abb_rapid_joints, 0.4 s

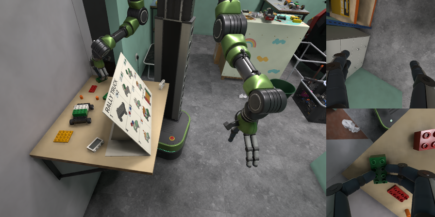R joints 12 -17 98 -39 -90 -75, 306 -339 19, 0 -1 -100, 39 92 0, 19, tips 0 -18 129, 12 18 131, -12 17 131. L joints 27 38 44 0 -101 0, 617 500 106, 31 16 -94, -83 -43 -34, 126, tips 0 75 145, 12 -74 147, -12 -74 147. Torso joints 800. Base. Camera 1073 328 662, -69 -22 -69, -34 94 4
T_ROB_R: MoveAbsJ [12.0,-17.3,98.3,-39.3,-90.1,-75.5], vmax, fine, tool0;
T_ROB_R: g_MoveTo 18.7;
T_ROB_R: Set_thumb [0.0,-18.4,128.9];
T_ROB_R: Set_index [11.5,17.5,130.7];
T_ROB_R: Set_middle [-11.5,17.5,130.6];
T_ROB_L: MoveAbsJ [27.5,37.8,43.7,0.1,-101.2,-0.1], vmax, fine, tool0;
T_ROB_L: g_MoveTo 126.1;
T_ROB_L: Set_thumb [0.0,75.2,145.4];
T_ROB_L: Set_index [11.5,-74.1,146.5];
T_ROB_L: Set_middle [-11.5,-74.1,146.5];
Set_torso [800.5];
Set_base [0.0,0.0,0.0];

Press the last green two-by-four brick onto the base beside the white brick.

T_ROB_R: MoveAbsJ [12.0,-17.2,98.1,-39.2,-90.0,-75.4], vmax, fine, tool0;
T_ROB_R: g_MoveTo 9.0;
T_ROB_R: Set_thumb [0.0,-14.3,129.9];
T_ROB_R: Set_index [11.5,12.5,130.7];
T_ROB_R: Set_middle [-11.5,12.5,130.6];
T_ROB_L: MoveAbsJ [27.5,37.9,43.6,0.1,-101.2,-0.1], vmax, fine, tool0;
Set_base [0.0,0.1,0.0];
